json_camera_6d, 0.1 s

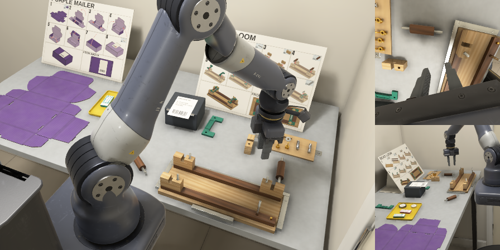R 215 71 967, -2 77 63, 10 63 -77, 32. Base. Camera 789, 2 -77 -64
{"arm": {"position": [0.215, 0.071, 0.967], "rotation": [0.995, -0.051, 0.091, 0.102, 0.631, -0.769], "gripper": 0.032}, "base": [0.000, 0.000, 0.000]}

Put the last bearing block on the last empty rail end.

{"arm": {"position": [0.211, 0.045, 1.001], "rotation": [0.887, -0.274, 0.371, 0.461, 0.570, -0.680], "gripper": 0.032}, "base": [0.000, 0.000, 0.000]}
